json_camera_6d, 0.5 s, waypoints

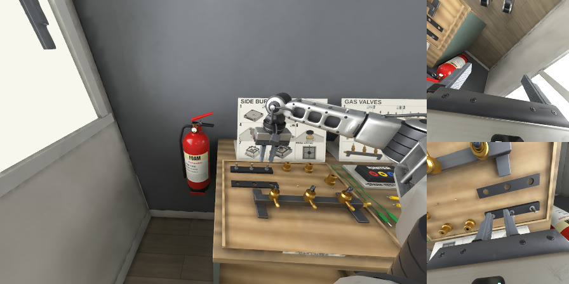R 199 63 569, 0 85 52, -100 -2 4, 25. L -287 -128 186, 0 85 52, -88 25 -41, 110. Base. Head -29 32. Camera 465, 0 -85 -52
{"right": {"position": [0.199, 0.063, 0.569], "rotation": [-0.048, 0.520, -0.853, -0.999, -0.025, 0.042], "gripper": 0.025}, "left": {"position": [-0.287, -0.128, 0.186], "rotation": [0.481, 0.460, -0.746, -0.877, 0.252, -0.409], "gripper": 0.110}, "base": [0.000, 0.000, 0.000], "head": [-0.501, 0.551]}

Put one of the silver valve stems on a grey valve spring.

{"right": {"position": [0.164, 0.068, 0.623], "rotation": [-0.048, 0.526, -0.849, -0.999, -0.024, 0.041], "gripper": 0.025}, "left": {"position": [-0.288, -0.128, 0.186], "rotation": [0.481, 0.460, -0.746, -0.877, 0.253, -0.409], "gripper": 0.110}, "base": [0.000, 0.000, 0.000], "head": [-0.501, 0.551]}
